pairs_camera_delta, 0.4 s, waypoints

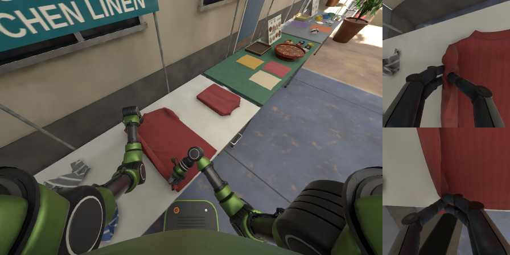R -96 314 740, -31 73 61, 74 -22 64, 0, tips 0 -9 144, 12 3 146, -12 3 145. L -437 9 922, -61 49 62, 61 -21 77, 0, tips 0 10 143, 12 -8 147, -12 -6 147. Base. Head 0 55. Camera 1632, 0 -57 -82

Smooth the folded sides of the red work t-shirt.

R: position x=+15 y=-2 z=+23 rotation rx=-5.5 ry=-4.4 rz=+3.1 thumb thumb_x=+0 thumb_y=+30 thumb_z=-20 index index_x=+0 index_y=-24 index_z=-14 middle middle_x=+0 middle_y=-21 middle_z=-13 | L: position x=+26 y=-4 z=+38 rotation rx=-7.3 ry=-5.6 rz=+4.3 thumb thumb_x=+0 thumb_y=-28 thumb_z=-17 index index_x=+0 index_y=+27 index_z=-15 middle middle_x=+0 middle_y=+27 middle_z=-16 | base forward=+0 left=+0 turn_left=+0.0 | head pan=+0.0 tilt=-0.2
